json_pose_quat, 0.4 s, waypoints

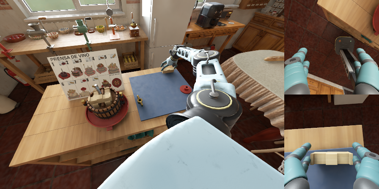R 467 -731 54, 34 -22 -91, -54 -84 0, 97, tips 19 -56 131, 19 57 131, -19 60 130, -19 -61 130. L 328 306 345, 0 0 -100, 0 -100 0, 112, tips 19 66 131, 19 -66 131, -19 -66 131, -19 66 131. Base. Head -44 52. Camera 107 -54 584, 44 -43 -79, -69 -72 0
{"right": {"position": [0.467, -0.731, 0.054], "rotation": [0.057, 0.939, -0.274, 0.198], "gripper": 0.097, "thumb": [0.019, -0.056, 0.131], "index": [0.019, 0.057, 0.131], "middle": [-0.019, 0.060, 0.130], "ring": [-0.019, -0.061, 0.130]}, "left": {"position": [0.328, 0.306, 0.345], "rotation": [0.000, 1.000, 0.000, -0.001], "gripper": 0.112, "thumb": [0.019, 0.066, 0.131], "index": [0.019, -0.066, 0.131], "middle": [-0.019, -0.066, 0.131], "ring": [-0.019, 0.066, 0.131]}, "base": [0.000, 0.000, 0.000], "head": [-0.768, 0.908]}

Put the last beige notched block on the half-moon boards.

{"right": {"position": [0.467, -0.730, 0.080], "rotation": [0.057, 0.939, -0.274, 0.199], "middle": [-0.019, 0.050, 0.132], "ring": [-0.019, -0.049, 0.133]}, "left": {"rotation": [0.001, 1.000, 0.000, 0.000]}}
